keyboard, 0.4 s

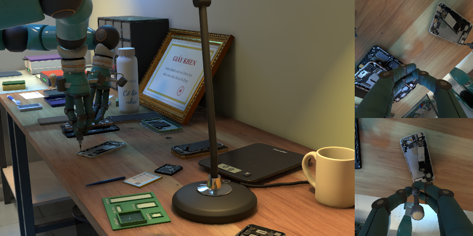R -257 324 1192, 0 100 0, 64 0 -77, 4, tips 0 -11 144, 12 10 146, -12 11 146. L -250 339 1356, -20 95 -24, -34 -30 -89, 0, tips 0 5 145, 12 -3 147, -12 -5 146. Base. Camera 391, -1 25 97, 100 2 0

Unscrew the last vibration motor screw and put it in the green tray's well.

R> f3 x4
